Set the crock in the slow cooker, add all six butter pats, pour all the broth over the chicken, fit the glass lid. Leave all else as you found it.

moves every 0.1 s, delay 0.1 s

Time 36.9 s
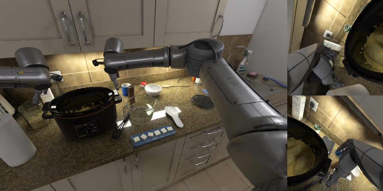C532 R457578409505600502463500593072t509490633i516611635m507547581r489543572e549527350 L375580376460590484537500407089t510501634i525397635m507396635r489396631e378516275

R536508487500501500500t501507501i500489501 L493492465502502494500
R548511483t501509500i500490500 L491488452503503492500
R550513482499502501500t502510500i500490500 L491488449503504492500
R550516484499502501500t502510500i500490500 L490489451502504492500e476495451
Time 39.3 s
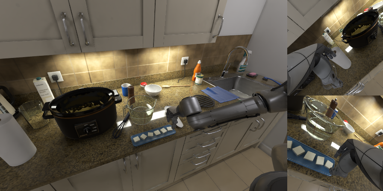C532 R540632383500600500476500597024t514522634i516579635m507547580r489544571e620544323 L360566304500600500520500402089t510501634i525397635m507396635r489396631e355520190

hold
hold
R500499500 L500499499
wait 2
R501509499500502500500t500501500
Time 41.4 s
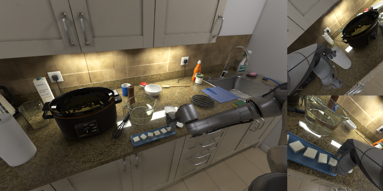C532 R540641383500600500479500598014t515529634i517573635m507547576r489544568e618550326 L359566304500600500519500402089t510501634i525397635m507396635r489396631e355520191

Ri500497499
Rt500502500
R500499499
R500496499
R500491499
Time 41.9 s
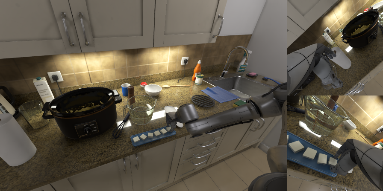C532 R540641383500600500479500598012t515530634i517572635m507547576r489544568e618550326 L359566304500600500519500402089t510501634i525397635m507396635r489396631e355520190

R500485499
R500482499
R500483499e500488499
R501487499
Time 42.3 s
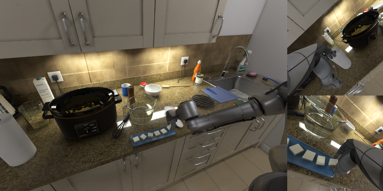C532 R540635383500600500479500598012t515531634i517572635m507547576r489544568e619545324 L360566304500600500519500402089t510501634i525397635m507396635r489396631e355520190

R501493500
hold
R500499499
hold
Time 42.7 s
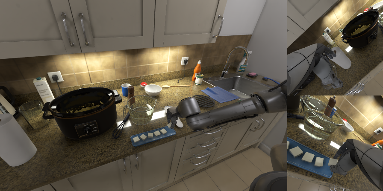C532 R540633383500600500479500598012t515531634i517572635m507547576r489544568e619545324 L359566304500600500520500402089t510501634i525397635m507396635r489396631e355520190

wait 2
R499496499
R491481500
R481465502
R472460502500499500500
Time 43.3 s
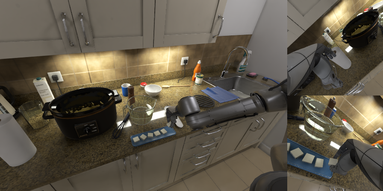C532 R537627383500600500480500598012t515531634i517572635m507547576r489544568e617542325 L359566304500600500520500402089t510501634i525397635m507396635r489396631e354520190

R467461502
R464462503500498499500
R463464503e473486519
R461467503499499500500e470486520
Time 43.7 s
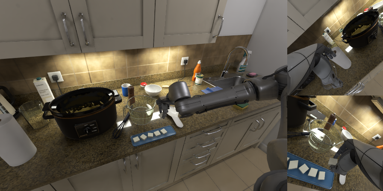C532 R522611385500600500477500597012t515531634i517572635m507547576r489544568e609536332 L359566304500600500520500402089t510501634i525397635m507396635r489396631e355520190

R459469503499499500500e469488520
R457472503500498500500e464491521
R455475503e463491520
R455476504500498500500
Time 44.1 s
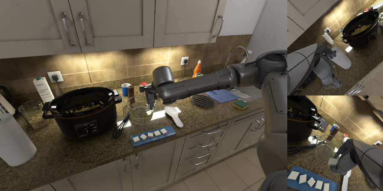C532 R503598387501600499475502597012t515531634i517572635m507547576r489544568e594531340 L360566304500600500520500402089t510501634i525397635m507396635r489396631e355520190

R455477504
R454477504500498500500
R454478504
R454482504501499501500e456492510
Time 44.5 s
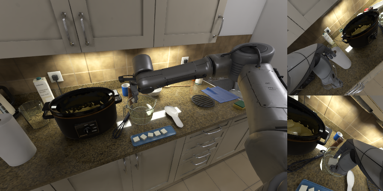C532 R483588389501600498473502596012t515531634i517572635m507547576r489544568e575528347 L360566304500600500520500402089t510501634i525397635m507396635r489396631e355520190

R453486504501498501500
R452491504500498500500
R451495504
R451498504501498501500
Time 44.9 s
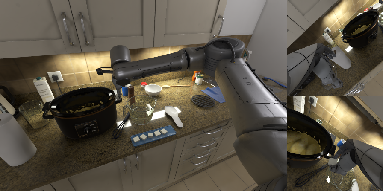C532 R461583391502600497471503596012t515531634i517572635m507547576r489544568e554526350 L360566304500600500520500402089t510501634i525397635m507396635r489396631e355520190

R451500504501498501500e450504500
R453505505
R456511504500499501500 L502499499
R463520503499499500500
